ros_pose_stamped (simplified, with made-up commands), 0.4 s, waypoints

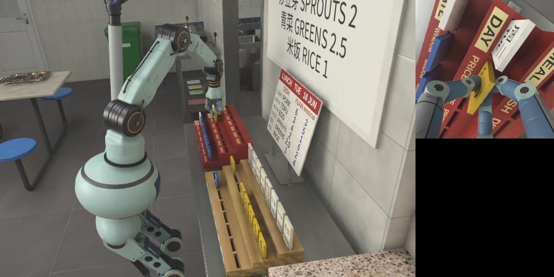R 369 424 103, 0 0 -100, 100 0 0, 2, tips 0 -13 146, 6 4 144, -6 4 144. Base. Camera 170 -1198 815, 8 88 -46, 99 -12 -6
pose: {position: {x: 0.3692, y: 0.4245, z: 0.1031}, orientation: {x: 0.706, y: 0.708, z: 0.003, w: 0.000}}
gripper: {position: 0.0024}
thumb: {thumb_x: 0.0000, thumb_y: -0.0131, thumb_z: 0.1456}
index: {index_x: 0.0056, index_y: 0.0044, index_z: 0.1438}
middle: {middle_x: -0.0058, middle_y: 0.0045, middle_z: 0.1438}
base: {forward: 0.0000, left: 0.0000, turn_left: 0.000}

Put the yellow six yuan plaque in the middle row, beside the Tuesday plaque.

pose: {position: {x: 0.3695, y: 0.4233, z: 0.0954}, orientation: {x: 0.706, y: 0.708, z: 0.003, w: 0.000}}
gripper: {position: 0.0116}
thumb: {thumb_x: 0.0000, thumb_y: 0.0089, thumb_z: 0.1316}
index: {index_x: -0.0044, index_y: -0.0096, index_z: 0.1338}
middle: {middle_x: 0.0051, middle_y: -0.0101, middle_z: 0.1328}
